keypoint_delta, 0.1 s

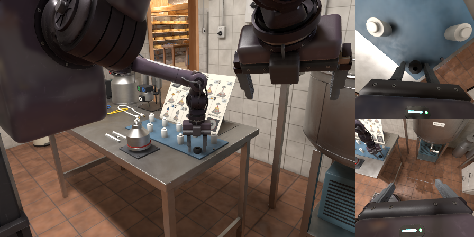R 170 96 378, 36 73 58, 89 -8 -45, 110. L 61 467 917, 0 100 0, 100 0 -7, 50. Base. Camera 1250, -1 34 94, 100 4 0

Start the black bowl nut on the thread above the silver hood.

R500500500 L498500500481500501523501498 B500500500
